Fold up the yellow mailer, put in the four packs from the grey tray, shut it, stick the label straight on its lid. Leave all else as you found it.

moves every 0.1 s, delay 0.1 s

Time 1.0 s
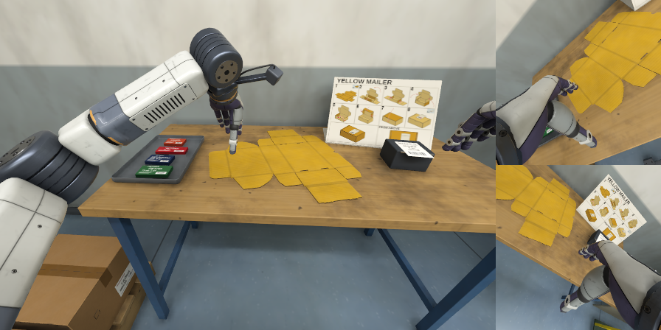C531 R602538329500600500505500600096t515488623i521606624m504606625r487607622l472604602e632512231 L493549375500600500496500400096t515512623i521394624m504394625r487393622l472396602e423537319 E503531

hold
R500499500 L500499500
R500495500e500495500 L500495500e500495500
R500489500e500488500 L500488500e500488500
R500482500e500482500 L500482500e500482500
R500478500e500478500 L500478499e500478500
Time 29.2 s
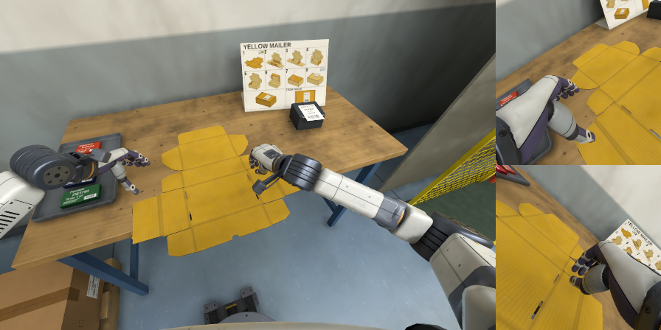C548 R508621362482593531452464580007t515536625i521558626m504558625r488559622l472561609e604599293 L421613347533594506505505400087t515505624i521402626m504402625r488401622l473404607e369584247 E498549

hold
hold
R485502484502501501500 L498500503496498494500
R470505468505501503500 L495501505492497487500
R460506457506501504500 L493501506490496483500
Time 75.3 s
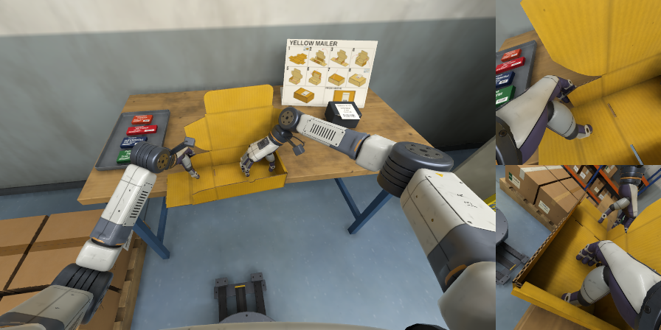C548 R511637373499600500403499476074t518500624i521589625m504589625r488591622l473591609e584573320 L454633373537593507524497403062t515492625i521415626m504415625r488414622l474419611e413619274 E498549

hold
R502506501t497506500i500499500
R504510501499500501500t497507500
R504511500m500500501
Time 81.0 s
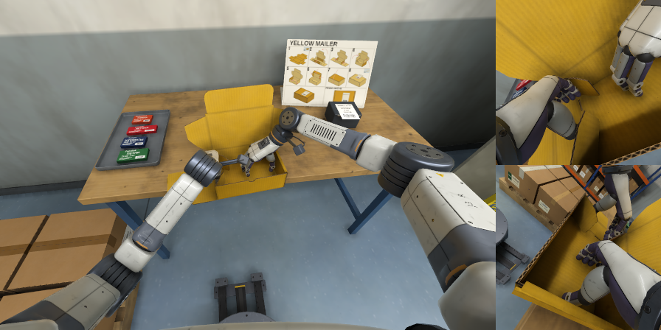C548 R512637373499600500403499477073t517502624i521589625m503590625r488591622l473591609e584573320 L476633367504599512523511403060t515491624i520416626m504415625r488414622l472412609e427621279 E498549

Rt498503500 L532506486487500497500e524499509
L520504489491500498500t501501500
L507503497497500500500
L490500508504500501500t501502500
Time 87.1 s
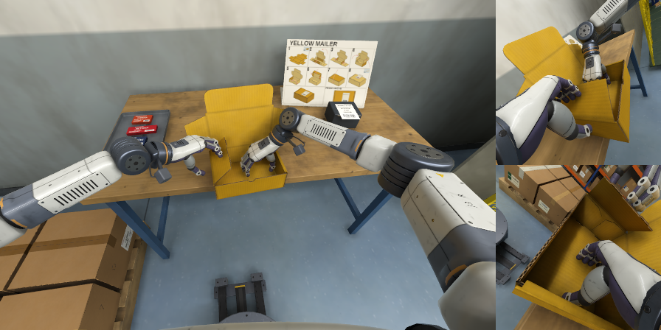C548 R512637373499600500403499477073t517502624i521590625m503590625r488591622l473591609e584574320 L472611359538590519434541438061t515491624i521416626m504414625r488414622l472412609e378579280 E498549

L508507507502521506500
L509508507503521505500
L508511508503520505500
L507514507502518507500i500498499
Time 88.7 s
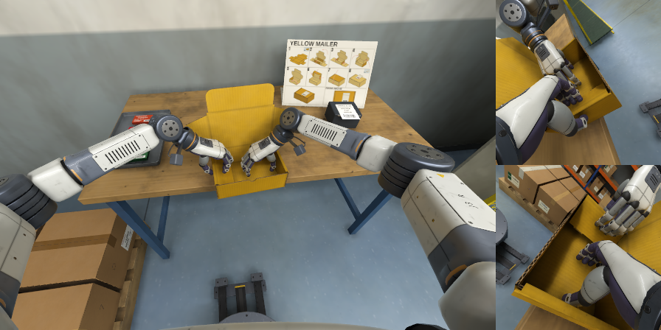C548 R512637373499600500403499477075t516499624i521590625m504589625r488591622l473591609e585574320 L476625363503600501403503476028t516472622i520431624m504427624r488424622l472422609e394577301 E498549

Lt500500501i501497501m500497501
Lt500502501i500495501
L504508502499501501500t500499500i500499500m500499500
L506512503499501502500i500503499m500502500
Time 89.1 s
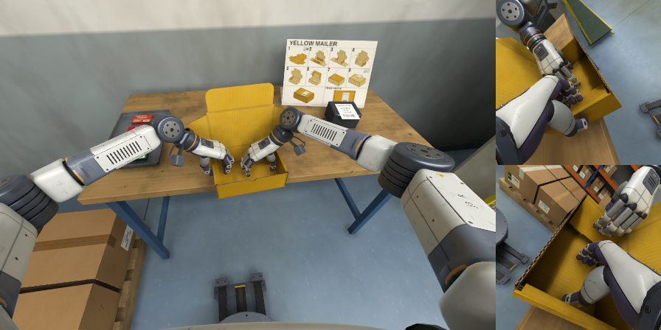C548 R512637373499600500403499477075t516499624i521590625m504589625r488591622l473591609e584574320 L476626362503600501403503477034t515476624i521428625m504426625r488428622l472427609e394577301 E498549

L506515503499501503500i500504499
L503517502
L500516501t501494500i500498501m500500501r500503500l500502500
L499513501t502481496i500504500m500503499
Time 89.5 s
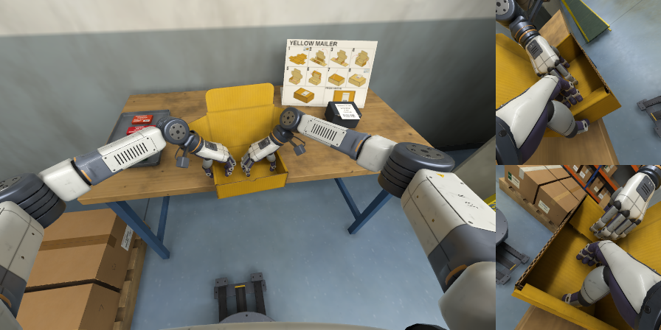C548 R512637373499600500403499477075t516500624i521590625m504589625r488591622l473591609e584574320 L477629363500600500403500478036t515480624i521430624m504428625r488428622l472427609e397578303 E498549

L498509501t503469491i500512498m500506498
L498505501t504463486i499518495m500509497r500506498
L500503501t503467487r500504499
L502502501t503469488i499517495m500507499r500505499l500504500
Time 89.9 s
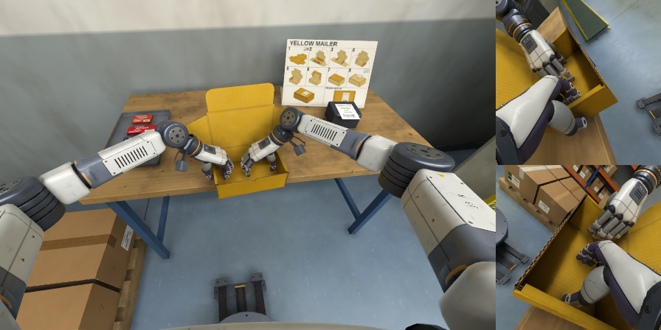C548 R512637373499600500403499477075t516499624i521590625m504589625r488591622l473591609e585574320 L476632362499600500403499478022t515471622i521434624m504433623r488432622l472428609e396579302 E498549

L501501501
L501500501i500518494
L500500501t504470487r500504499
L500499501m501506498
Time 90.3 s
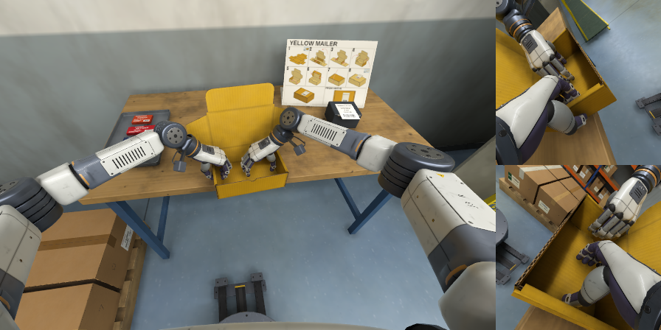C548 R512637373499600500403499477075t517499624i521590625m504589625r488591622l473591609e584574320 L475632362499600500403499478018t515468622i521436624m504435624r488435621l472432609e396579301 E498549

L500498501t504469486i499519493m501509497l500505500
L501497501t503470487i499519493r500503499
L501496502t503472488m500507498
L503494502t503474488i500515495m500505500r500502500l500503500
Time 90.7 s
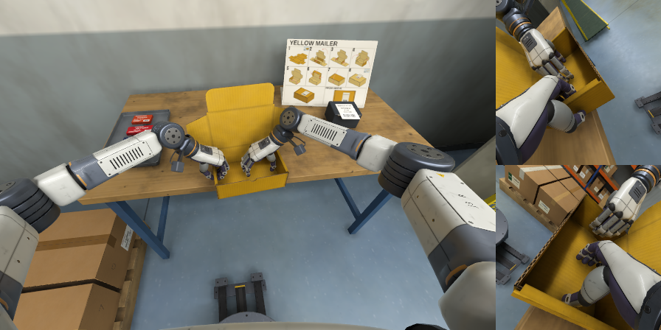C548 R512637373499600500403499477075t517499624i521590625m504589625r488591622l473591609e585574320 L473632361499600499403499478004t515461621i521443623m505441622r488438620l472436609e395579300 E498549

L503493502t503473487i499516494m500506499l500503500
L503493502i499517493m500507498l500503500
L503494502t503472486i499518492m500508497r500502500l500503500
Lt504473487i500518493l500503500
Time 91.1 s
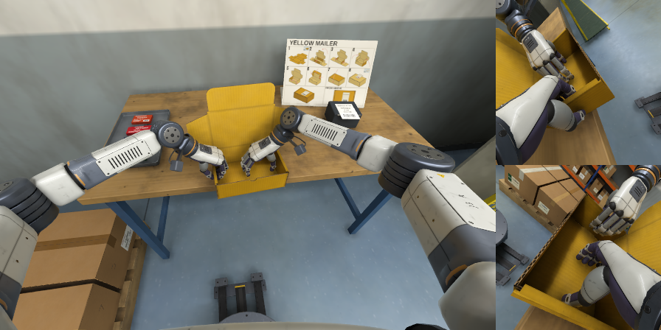C548 R512637373498600500403498477075t517499624i521590625m504589624r488591622l473591609e584574319 L473631361499600499403499478004t515461622i520442624m504442623r488440620l472440609e394578300 E498549

Lt503474488i498517493m500507497
Lt502475489i497515494
L502496502t502478490i498513494m500505497
R501511499 L502497503t502481493i500512495m500504498
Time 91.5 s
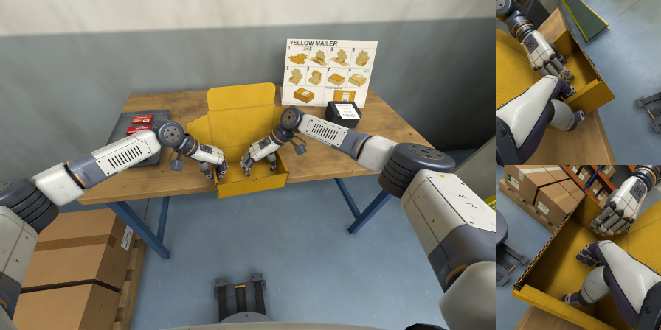C548 R512636373497600500403497477075t517499624i522590625m504589624r488591622l473591609e585574319 L473631361499600499403499478004t515462623i520443624m504442623r487441620l472442610e394578300 E498549

R501506500 L502501503t502483493i499511495
R500500500 L502505502t501484494i500510496
R500493500 L502505502t501485495i500509497m501503499
R500488500500501500500 L501503503
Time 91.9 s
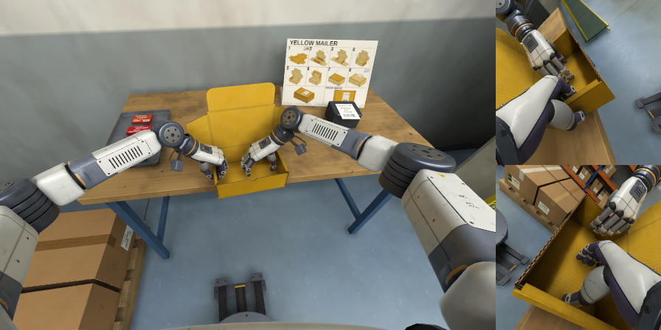C548 R512636372498600500403498477075t516500624i521590625m504590625r488591622l473591609e585574319 L474631361500600499403499478004t515462623i521443624m504442623r487442620l472442610e394579300 E498549

R500489504500505500500t499500500 L498502511500505500500
R500496507500509500500 L496502519500509500500t501484494i499511496m500506498r500500501l501502499
R499500507 L497502518500508500500t501485495
Lt500486495i499511496
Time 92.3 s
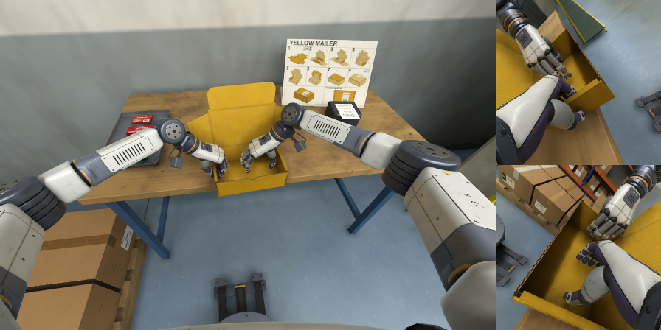C548 R512633374498600500402498483071t515504624i521590625m504590625r488591622l473591609e586572319 L473632365500600500401500484004t515462623i521443625m505442624r487441620l472442609e397579302 E498549

R499500500500501500500 Lt500487495i500510496r500501500
Li500509497m500504498l500499500
Lt500488496r500501500
Li499508497
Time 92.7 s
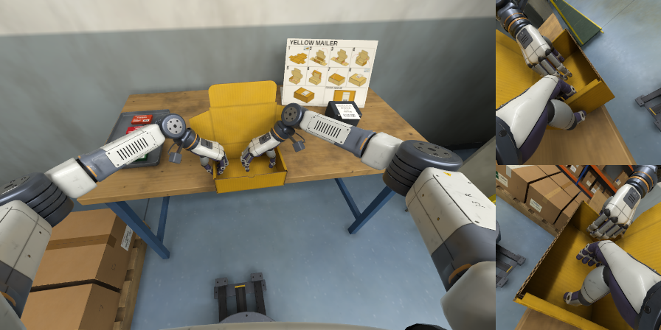C548 R512633374498600500401498486072t515503624i521590625m504590625r488591622l473591609e586572319 L473632367500600500401500487004t515462623i521443625m504443624r487442621l472443609e399579303 E498549

Lt500489497r500501500
hold
R501501500
hold
Lt500491497i500507497
hold
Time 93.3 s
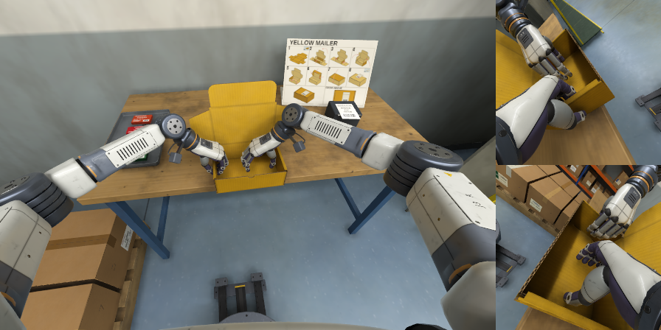C548 R512633374498600500401498486072t515503624i521590625m504590625r488591622l473591609e586572319 L473632367500600500401500487005t515463624i521443624m504443624r487442621l472442609e399579303 E498549

Lt500492497
Li500507498
Lt500490497 B504501500
Lt500488496i500508497m500505497r500501500 B514502500
B528503500
Lm500506497 B543504501
R500503504 Lr500502499 B554505501
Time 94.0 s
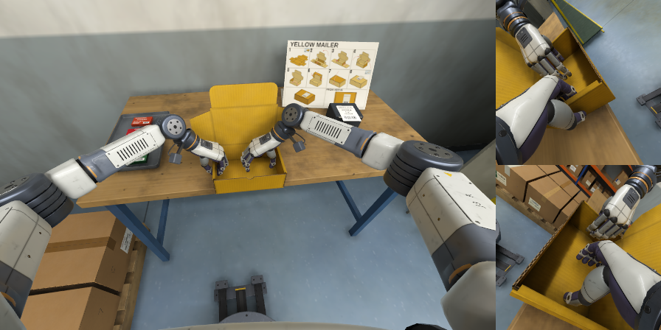C548 R512632374498600500401498486072t515503624i521590625m504590625r488591622l473591609e586572320 L473632367499600500401500487005t515463624i521444624m504443623r487442622l472442609e399579305 E498549

B561506501
B563506500
B560505500
B554505500
